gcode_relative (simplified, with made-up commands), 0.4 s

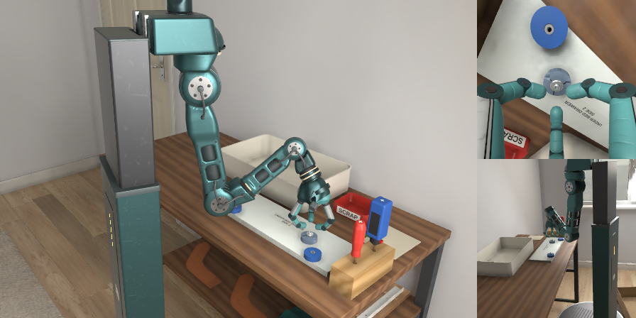R 396 -149 846, 0 0 -100, -43 90 0, 31, tips 0 -25 136, 21 12 136, -20 12 136. Base. Camera -271 -1046 1548, 39 83 -41, 90 -43 1

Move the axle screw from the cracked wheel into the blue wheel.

G91 G1 X0.0 Y0.0 Z-26.2 A0.0 B0.0 C0.0 S31.7
